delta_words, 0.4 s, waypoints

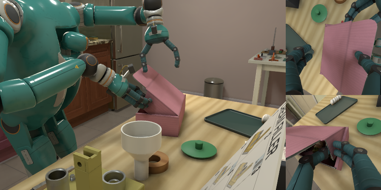R 11 282 835, 78 58 24, 11 24 -96, 0, tips 0 -9 146, 12 6 145, -12 7 146. L 66 177 927, 13 94 -32, -97 19 16, 100, tips 0 59 145, 12 -58 146, -12 -58 146. Base. Camera 403, 0 30 95, 100 0 0

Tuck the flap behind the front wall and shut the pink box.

R down 4 tipleft 1t500509496i500499500m500494497 L left 8 down 10 away 12 tipnear 1 cw 1 tipright 1 close 1t500500501i500500500m500499501 B500499500
